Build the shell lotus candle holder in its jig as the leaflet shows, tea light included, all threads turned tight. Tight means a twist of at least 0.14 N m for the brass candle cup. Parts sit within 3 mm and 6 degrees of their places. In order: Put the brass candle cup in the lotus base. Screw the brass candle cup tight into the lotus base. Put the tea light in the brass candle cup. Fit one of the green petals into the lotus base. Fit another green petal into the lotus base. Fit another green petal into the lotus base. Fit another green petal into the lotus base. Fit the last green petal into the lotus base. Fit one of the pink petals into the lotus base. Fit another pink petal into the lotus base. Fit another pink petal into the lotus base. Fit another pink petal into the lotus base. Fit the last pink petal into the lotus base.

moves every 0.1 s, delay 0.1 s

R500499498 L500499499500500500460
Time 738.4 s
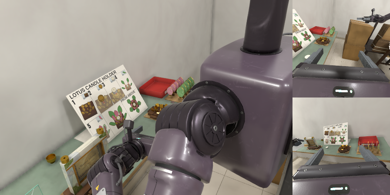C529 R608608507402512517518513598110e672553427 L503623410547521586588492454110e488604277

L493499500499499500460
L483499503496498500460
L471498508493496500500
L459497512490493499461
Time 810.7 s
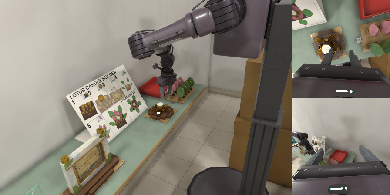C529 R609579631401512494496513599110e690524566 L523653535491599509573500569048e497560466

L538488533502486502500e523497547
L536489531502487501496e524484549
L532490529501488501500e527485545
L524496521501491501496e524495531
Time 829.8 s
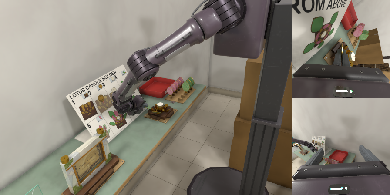C529 R609579631401512494496513599110e690524566 L490663520551549571566425503002e496569432

hold
hold
hold
R499501498500500499460 L500499497
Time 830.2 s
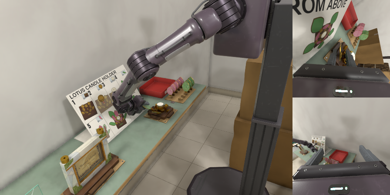C529 R609579631401512494496513599110e690524566 L490663520551549571567425503030e496569432

R494508496500500496460 L496496492
R486516493501499491460 L490491486
R478527490501499485500 L484486481499499501500
R472536487500499481500 L482482478497498502500
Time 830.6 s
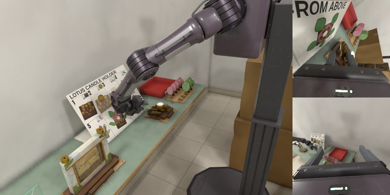C529 R603587629403525494497513599099e685516571 L486659515550549571567426504030e495565428

R470540485500498479460 L483477478492492506500
R470541484501499479460 L486473478486486510500
R472541482501500478460e483493518 L489470478483483513500
R473540480500502478468 L490469478482483513500
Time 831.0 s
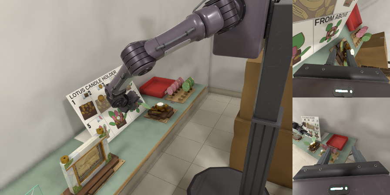C529 R590603624414550492499513599049e676509581 L479650507534565568572436525030e495551410

R474538478499505478500 L491470479481483513500
R475537476499507478500 L490473480481483513500
R476536474498509478500 L490475479481482513500
R478534471498511479500 L490475479481482513500
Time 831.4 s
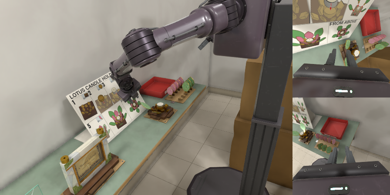C529 R579620614434575497511513599024e670514589 L475637498502586551571463560030e499542400

R480532468499513480500 L491476479482483512500
R482530465499515480500 L492479480483485511500
R483529464499516480500 L494483485487488509500
R484528466499515481500 L496489490491492507500
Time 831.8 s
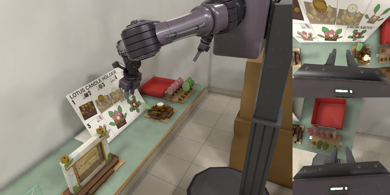C529 R569636597464593506537508592024e660534600 L470626489474594523556495583030e497538402

R486527471499513483500 L499495494
R489525477500510487500
R494521485500507492500 L501500499
R499516491500503495500e481517501 L502500499500500500500
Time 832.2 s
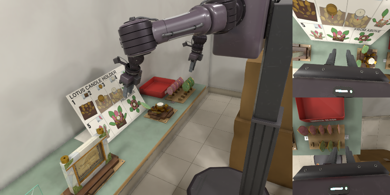C529 R563646588482598509551501586024e643555604 L470625487471594519554500584030e496537403

R502509496500501498500e490506501
L502499500
hold
hold
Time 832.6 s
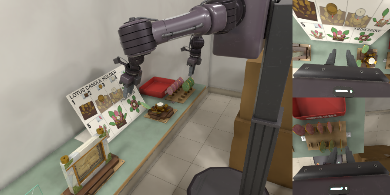C529 R563649587485598510553500585024e641557604 L470625487471594519554500584030e496537403

hold
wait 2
R502499499 L502500500
hold
R501499499
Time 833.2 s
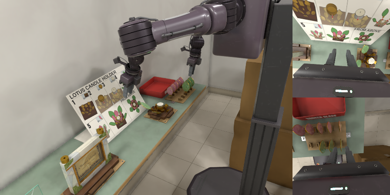C529 R564649587485598509553500585024e641556604 L470625487471594519554500584030e496537403

hold
hold
R500508500
R500517501
R501523501
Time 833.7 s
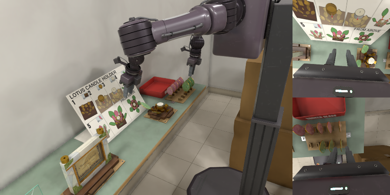C529 R563653587485598509553500585024e640558603 L470625487471594519554500584030e496537403

R501524500
R501521500500500500500
R501516499
R501508499
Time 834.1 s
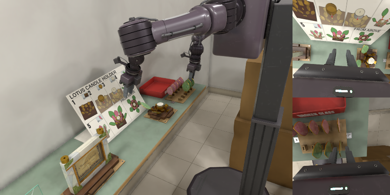C529 R563662587486599509553500585024e639562602 L470625488471594519554500584030e496537403

R501503500500500500476
hold
hold
hold
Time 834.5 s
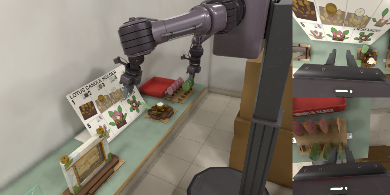C529 R563663587486599509553500585024e639562602 L470625487471594519554500584030e496537403

hold
hold
R501498499
R501490499
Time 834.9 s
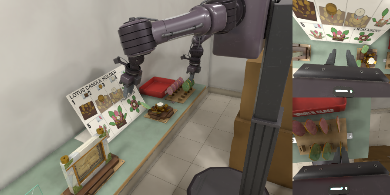C529 R563663587486599509553500585002e639562602 L470625487471594519554500584030e496537403

R500480499
R500472499
R500466498501499500500
R499464496501498501500
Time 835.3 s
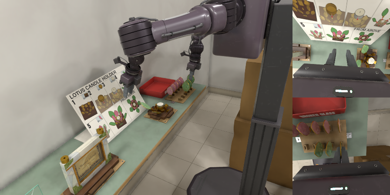C529 R563652587485598510552500585002e640558603 L470625488471594519554500584030e496537403

R497465492502496501500
R495468486504492502500
R492471479505488503500
R487476469507483504500
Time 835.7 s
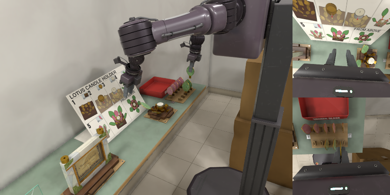C529 R561639582482598512545497589002e639555604 L470625488471594519554500584030e496537403

R483482461510478505500
R481489456512475506500e467520498
R481496454512475506500e461517497
R481501453512475506500e455515495
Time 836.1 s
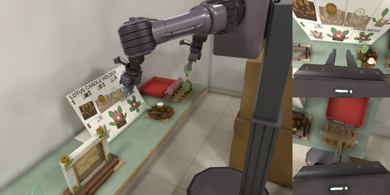C529 R554632565469593518513485598002e626563604 L470625487471594519554500584030e496537404

R481504453513475506500e451517491 L501500499
R482508453514476505500e450523483
R483511454515477504500e458532475
R484514454515478504500e468531473
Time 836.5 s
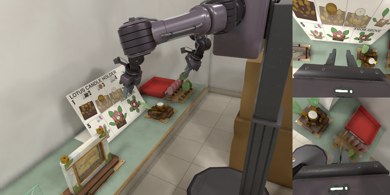C529 R545635545454586523479465591002e606573596 L470626487471594519554500584030e496537403

R485517455516479504500e465518477
R486518457516480504500e451503476
R485520459516480504500e442496468
R484521459517481504500e443497461
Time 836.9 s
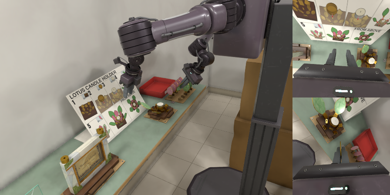C529 R538643526441577526456443569002e586579583 L470626487471594519554500584030e496537403

R485521460516482504500e450497454
R489521466513485503500
R491520475510488502500
R494517487505493501500
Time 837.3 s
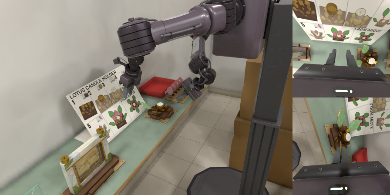C529 R531655508430567526445426539002e568577564 L470626487471594519554500584030e496537403

R496514496502497500500
R499508500500499500500
hold
hold
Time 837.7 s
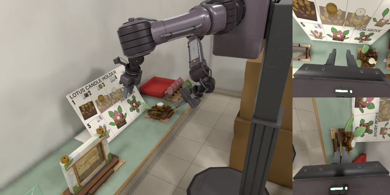C529 R529659508429566525444425536002e563574559 L470626487471594519554500584030e496537404

hold
R502500500
hold
R501499501
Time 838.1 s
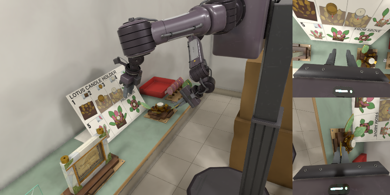C529 R529659508429566525444426536002e563574559 L470626487471594519554500584030e496537404

R500500502500499500500
R500500503
R500500502
R499501501
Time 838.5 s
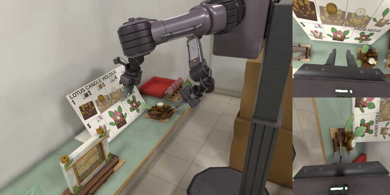C529 R529659508429566525443426536002e562572559 L470626487471594519554500584030e496537404

R499502501
R498503502
R498503503
R498502503
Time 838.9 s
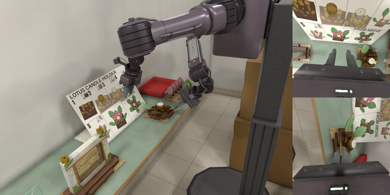C529 R528660509429566525443426536002e560570558 L470626487471594519554500584030e496537404

R498503502
R498503502
R498502502
R498502502
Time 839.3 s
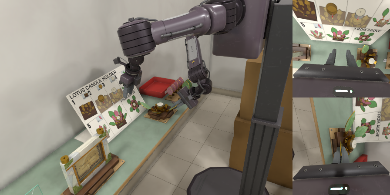C529 R526662510429566525443426536002e559568556 L470626487471594519554500584030e496537404

R498502502
R501499500
hold
R501499500
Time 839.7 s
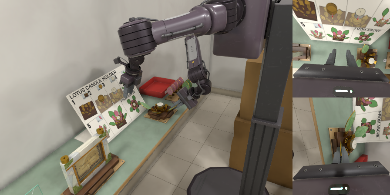C529 R526662510429566525443426536002e559568556 L470626487471594519554500584030e496537404

hold
hold
hold
R501499500500500500528
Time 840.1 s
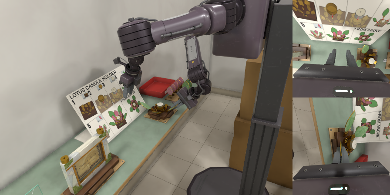C529 R526662510429566525443426536002e559568556 L470626487471594519554500584030e496537404

hold
hold
hold
hold
hold
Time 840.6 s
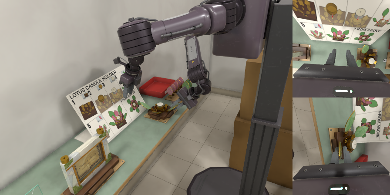C529 R526662510429566525443426536030e559568556 L470626487471594519554500584030e496537404

R502499500
R509496502
R518491504
R526486506
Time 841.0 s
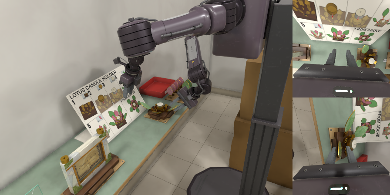C529 R528661511429566525443426536030e561570559 L470626487471594519554500584030e496537404

R530483508499501500494
R526485517494508500500
R520489528487516500500
R514492534482520499500
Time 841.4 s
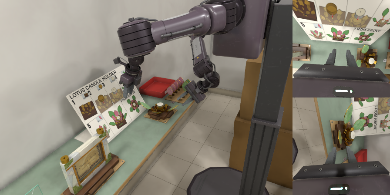C529 R539655516432568526446429546030e572574573 L470626487471594519554500584030e496537404

R510493536480522499500
R509494536481523498500
R510495536481524498500
R511495536482525499500
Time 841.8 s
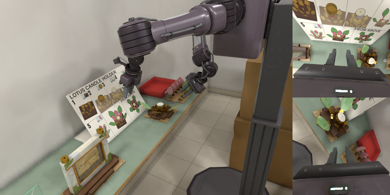C529 R543652532442577526466449579024e576560588 L470626487471594519554500584030e496537403

R511494536483525499500
R511494536483525498500
R510494536484525498500
R510494536485526498500e553491526
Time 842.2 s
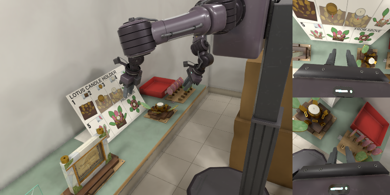C529 R547650548454585524500473596024e590547601 L470626487471594519554500584030e496537403

R510494536486527498500e557498522
R511495536487526498500e548494515
R510496533487525498500
R507500526490520498500
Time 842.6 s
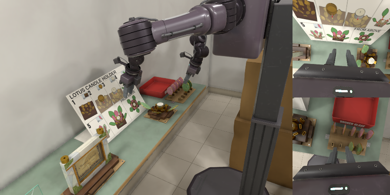C529 R552647565467592520542495590024e612545608 L470626487471594519554500584030e496537403

R505505517494513498500
R503505508497506499500
hold
R502500500500500500500
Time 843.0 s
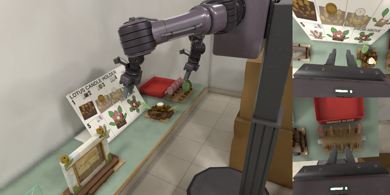C529 R553649570471594518553500585024e616545609 L470626487471594519554500584030e496537403

hold
hold
hold
R500508499
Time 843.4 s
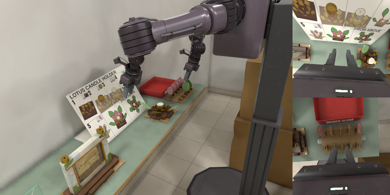C529 R553649570471594518553500585024e616545609 L470626487471594519554500584030e496537403

R500518499
R501523499
R501524500
R501520500
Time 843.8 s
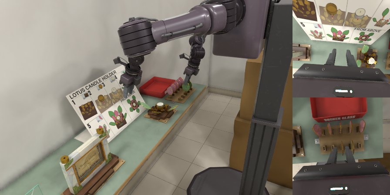C529 R553660570471594518553500585024e613549608 L470626487471594519554500584030e496537403

R501516500
R501509499
R501503499500500500476
hold
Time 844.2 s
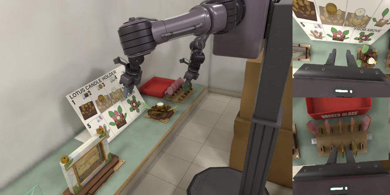C529 R553663570471594518553500585024e612551607 L470626487471594519554500584030e496537403

hold
hold
hold
hold
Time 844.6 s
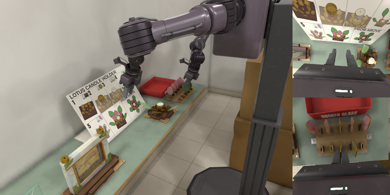C529 R553663570472594518553500585002e612551607 L470626487471594519554500584030e496537403

R500498500
R500490500e499493502
R501479499500500501500
R499471497499501502500
R496469492496502503500
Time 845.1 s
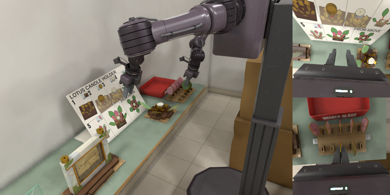C529 R553657570471594518553500585002e614547608 L470626487471594519554500584030e496537403

R487479480490505509500
R477493467483508515500
R473502461480509518500
R472504460479510520500e502518496
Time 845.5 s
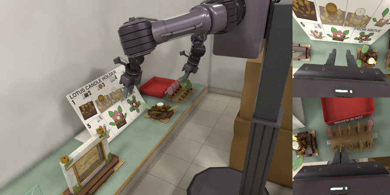C529 R545650559457590504559524577002e619549608 L470626487471594519554500584030e496537403

R473505461478510520500
R474505463479510520500
R477507466481509518500
R481509472485507515500
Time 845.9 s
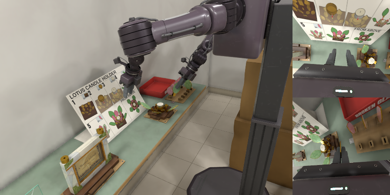C529 R533653543433573486557562554002e617561605 L470626487471594519554500584030e496537403

R487513482490504510500
R493514490495502504500
R498509495499501501500
hold
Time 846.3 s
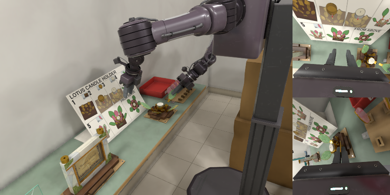C529 R528658536425563482552574543002e613569601 L470626487471594519554500584030e496537403

hold
hold
R501500500
hold
R500500499
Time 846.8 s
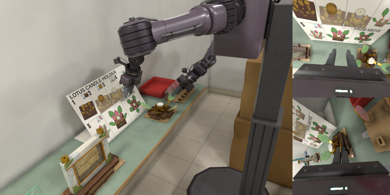C529 R528658536425563482552574543002e613569600 L470626487471594519554500584030e496537403

R500501498
R500502498499501501500
R499502498
R499502498500500500500
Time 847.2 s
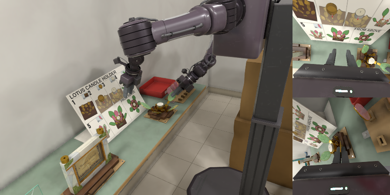C529 R527659535424562482552575542002e613570600 L470626487471594519554500584030e496537403

R498502498e492500499
R498502498
R498503497
R498503497
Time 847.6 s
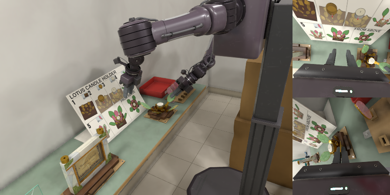C529 R526661534424563482552574542002e610571599 L470626487471594519554500584030e496538403

R498503497
R498503497
R498503497
R498503498
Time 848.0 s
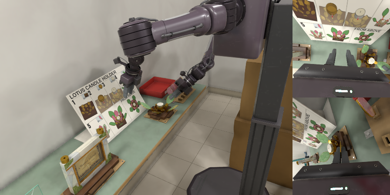C529 R524662533424563482552574542002e609572598 L470626487471594519554500584030e496538403

R501499500
hold
hold
hold
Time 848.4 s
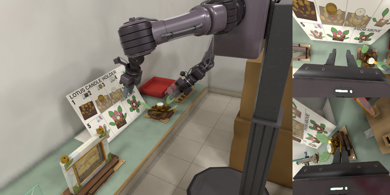C529 R524662533424563482552574542002e609572598 L470626487471594519554500584030e496538403

hold
hold
R501500500500500500528
hold
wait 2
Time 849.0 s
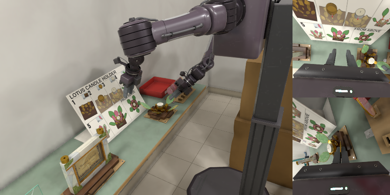C529 R524662533424563482552574542003e609572598 L470626487471594519554500584030e496538403

hold
hold
hold
R505495503
